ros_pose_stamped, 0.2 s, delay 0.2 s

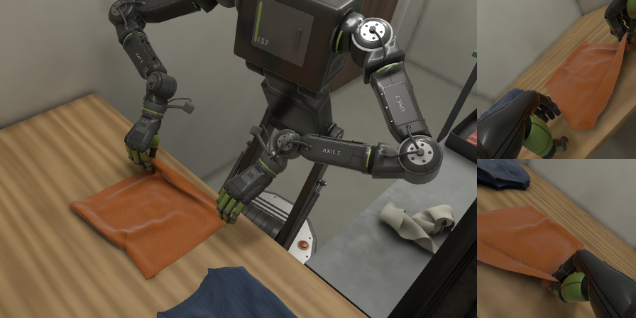R 420 -165 36, 0 13 -99, 100 7 1, 0, tips 16 41 125, 22 51 126, 6 48 126, -12 47 122, -28 49 109. L 415 114 56, 12 -4 -99, -92 36 -13, 40, tips 15 -19 124, 21 -74 126, 4 -75 126, -13 -75 122, -27 -77 110. Base. Camera 1126 504 964, -65 -36 -67, -57 81 11
right_pose: {position: {x: 0.4197, y: -0.1650, z: 0.0363}, orientation: {x: -0.680, y: -0.730, z: -0.047, w: 0.045}}
right_gripper: {position: 0.0000}
right_thumb: {thumb_x: 0.0156, thumb_y: 0.0412, thumb_z: 0.1250}
right_index: {index_x: 0.0218, index_y: 0.0510, index_z: 0.1259}
right_middle: {middle_x: 0.0055, middle_y: 0.0476, middle_z: 0.1258}
right_ring: {ring_x: -0.0123, ring_y: 0.0470, ring_z: 0.1216}
right_little: {little_x: -0.0278, little_y: 0.0486, little_z: 0.1092}
left_pose: {position: {x: 0.4147, y: 0.1145, z: 0.0557}, orientation: {x: -0.562, y: 0.824, z: -0.052, w: 0.038}}
left_gripper: {position: 0.0403}
left_thumb: {thumb_x: 0.0146, thumb_y: -0.0191, thumb_z: 0.1242}
left_index: {index_x: 0.0210, index_y: -0.0742, index_z: 0.1255}
left_middle: {middle_x: 0.0037, middle_y: -0.0746, middle_z: 0.1255}
left_ring: {ring_x: -0.0127, ring_y: -0.0750, ring_z: 0.1220}
left_little: {little_x: -0.0273, little_y: -0.0765, little_z: 0.1096}
base: {forward: 0.0000, left: 0.0000, turn_left: 0.000}

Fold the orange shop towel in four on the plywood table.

right_pose: {position: {x: 0.4198, y: -0.1653, z: 0.0362}, orientation: {x: -0.680, y: -0.730, z: -0.047, w: 0.046}}
right_thumb: {thumb_x: 0.0199, thumb_y: 0.0778, thumb_z: 0.1051}
right_index: {index_x: 0.0186, index_y: 0.0296, index_z: 0.1161}
right_middle: {middle_x: 0.0055, middle_y: 0.0366, middle_z: 0.1197}
right_little: {little_x: -0.0277, little_y: 0.0486, little_z: 0.1092}
left_pose: {position: {x: 0.4102, y: 0.0963, z: 0.0703}, orientation: {x: -0.570, y: 0.822, z: 0.001, w: 0.000}}
left_gripper: {position: 0.0405}
left_thumb: {thumb_x: 0.0149, thumb_y: -0.0189, thumb_z: 0.1250}
left_index: {index_x: 0.0210, index_y: -0.0743, index_z: 0.1256}
left_middle: {middle_x: 0.0038, middle_y: -0.0742, middle_z: 0.1258}
left_ring: {ring_x: -0.0126, ring_y: -0.0750, ring_z: 0.1220}
left_little: {little_x: -0.0272, little_y: -0.0760, little_z: 0.1096}
